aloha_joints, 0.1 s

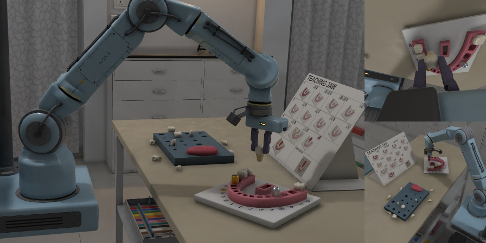R joints 21 35 9 90 -24 66 -64, 591 -145 123, 0 0 -100, 59 -81 -1, 24. Torso joints 523. Base. Camera 41 -1372 494, 26 94 -23, 96 -26 3
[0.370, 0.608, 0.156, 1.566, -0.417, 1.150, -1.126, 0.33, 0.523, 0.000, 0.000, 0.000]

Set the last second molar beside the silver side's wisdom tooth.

[0.417, 0.679, 0.122, 1.432, -0.427, 1.215, -1.147, 0.27, 0.523, 0.000, 0.000, 0.000]
